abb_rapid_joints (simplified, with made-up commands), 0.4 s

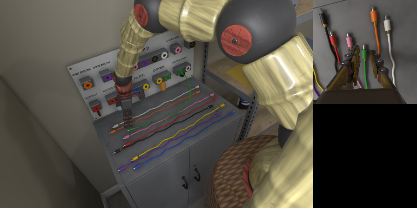R joints -22 45 33 65 16 36 -80, 635 298 65, -5 15 -99, 100 -1 -5, 23. Torso joints 461. Base. Camera -45 309 781, 71 -19 -68, -36 -93 -11
MoveAbsJ [-22.3,45.2,33.5,65.4,16.2,36.0,-79.9], v10, fine, tool0;
g_MoveTo 23.1;
Set_torso [461.1];
Set_base [0.0,0.0,0.0];

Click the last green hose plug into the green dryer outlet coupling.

MoveAbsJ [-20.6,47.5,34.9,64.8,17.5,33.6,-82.2], v150, fine, tool0;
Set_base [0.1,0.0,0.0];
